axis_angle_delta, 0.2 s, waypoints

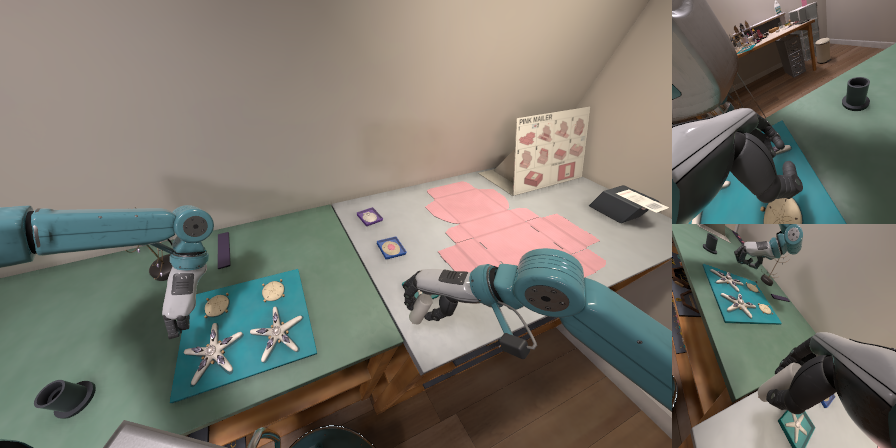R 394 -120 120, -4 8 -100, 50 86 5, 21, tips 15 27 124, 21 64 125, 4 62 125. L 306 390 75, -8 35 -93, 90 43 8, 13, tips 18 -27 107, 17 -66 108, 6 -43 74. Base. Head 10 44. Camera 155 15 569, 71 13 -70, 18 -98 0

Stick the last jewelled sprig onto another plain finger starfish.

right position: 0.1 0.0 0.0; gripper: 0.6; thumb: 0.1 0.8 -0.2; index: 0.0 -0.6 -0.1; middle: 0.0 -0.2 -0.1
left position: 4.0 3.8 -1.6; rotation: 0.04 0.17 -0.98 15.2; gripper: 1.3; thumb: 0.0 0.0 0.0; index: 0.0 -0.1 0.0; middle: 0.0 0.0 0.0
base: 0.0 0.0 0.0
